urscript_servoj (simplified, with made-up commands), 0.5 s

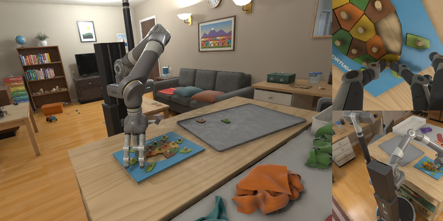R joints -5 61 -54 95 40 66 -37, 559 -309 49, 0 0 -100, 63 -78 0, 8, tips 0 -17 176, 30 101 173, 0 14 178, -30 102 173. Torso joints 792. Base. Camera 1177 -728 476, -68 66 -32, 71 70 -8
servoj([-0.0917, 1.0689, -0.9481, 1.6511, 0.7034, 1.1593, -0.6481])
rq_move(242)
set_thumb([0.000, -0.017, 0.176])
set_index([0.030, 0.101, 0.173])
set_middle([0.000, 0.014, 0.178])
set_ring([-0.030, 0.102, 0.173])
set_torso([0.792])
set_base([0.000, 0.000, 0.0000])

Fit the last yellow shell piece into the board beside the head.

servoj([-0.0851, 1.0804, -0.9372, 1.6494, 0.7184, 1.1451, -0.6498])
set_thumb([0.000, -0.018, 0.176])
set_middle([0.000, 0.015, 0.178])
set_ring([-0.030, 0.101, 0.173])
